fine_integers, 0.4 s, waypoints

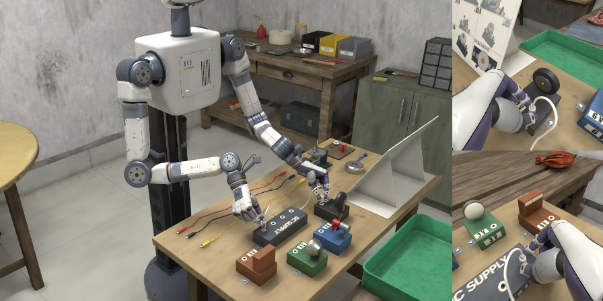R 543 -100 77, 53 32 -79, 51 -86 -1, 1, tips 14 36 124, 16 58 126, 6 45 63, -10 43 56, -22 41 51. L 592 169 77, 53 -30 -79, -50 -87 0, 1, tips 14 -36 125, 16 -58 126, 6 -45 62, -10 -43 56, -22 -42 51. Base. Camera 1298 -981 937, -64 62 -46, 70 72 -2
54273,-9987,7724,-27131,-7334,-9293,55,1416,3593,12439,1646,5778,12581,640,4518,6309,-997,4327,5568,-2175,4138,5097,59170,16878,7744,27315,-7233,9312,78,1399,-3569,12456,1578,-5752,12582,645,-4541,6249,-1039,-4283,5574,-2188,-4170,5093,0,0,0

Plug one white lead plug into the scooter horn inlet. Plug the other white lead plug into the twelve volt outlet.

54259,-9972,7483,-27133,-7338,-9278,0,1530,4796,12039,1849,4378,12081,638,4524,6306,-1010,4356,5544,-2137,4137,5100,59163,16852,7452,27317,-7240,9310,0,1503,-4869,12056,1779,-4448,12179,637,-4457,6325,-1062,-4317,5550,-2144,-4166,5092,-1,-8,-1
